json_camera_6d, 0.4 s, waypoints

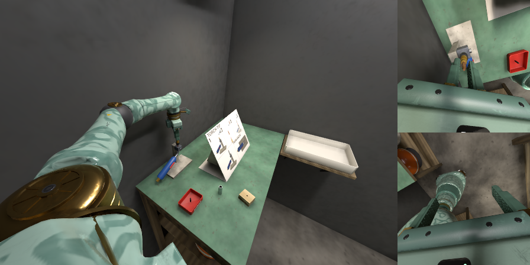R 386 279 52, 0 85 52, 67 39 -64, 110. L -124 26 779, 3 85 53, 41 47 -78, 17. Base. Head 48 31. Camera 1502, 0 -85 -52
{"right": {"position": [0.386, 0.279, 0.052], "rotation": [0.744, -0.348, 0.571, 0.668, 0.388, -0.635], "gripper": 0.110}, "left": {"position": [-0.124, 0.026, 0.779], "rotation": [0.912, -0.239, 0.333, 0.409, 0.472, -0.781], "gripper": 0.017}, "base": [0.000, 0.000, 0.000], "head": [0.838, 0.548]}

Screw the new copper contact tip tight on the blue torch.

{"right": {"position": [0.386, 0.279, 0.052], "rotation": [0.744, -0.348, 0.570, 0.668, 0.388, -0.635], "gripper": 0.110}, "left": {"position": [-0.123, 0.026, 0.778], "rotation": [0.341, -0.505, 0.793, 0.940, 0.153, -0.306], "gripper": 0.017}, "base": [0.000, 0.000, 0.000], "head": [0.837, 0.548]}
